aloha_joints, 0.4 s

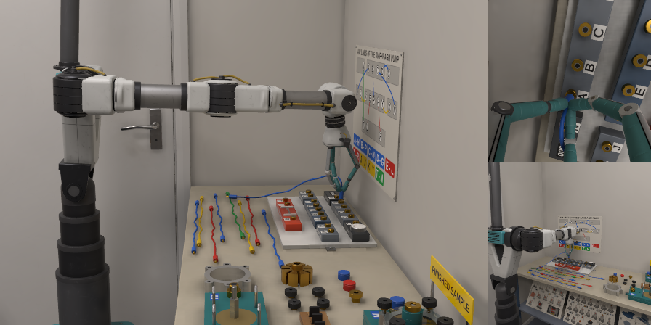R joints 92 2 -96 17 -81 78 34, 800 -29 81, 13 11 -99, -93 35 -8, 1, tips 0 -9 198, 4 2 197, -6 4 199. Torso joints 311. Base. Camera 350 -1933 583, 8 97 -21, 100 -8 0
[1.606, 0.033, -1.672, 0.291, -1.412, 1.358, 0.601, 0.00, 0.000, -0.009, 0.198, 0.004, 0.002, 0.197, -0.006, 0.004, 0.199, 0.311, 0.000, 0.000, 0.000]

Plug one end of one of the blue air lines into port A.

[1.584, 0.023, -1.677, 0.267, -1.417, 1.347, 0.587, 0.00, 0.000, 0.000, 0.195, -0.003, -0.002, 0.194, 0.009, -0.005, 0.193, 0.310, 0.000, 0.000, 0.000]
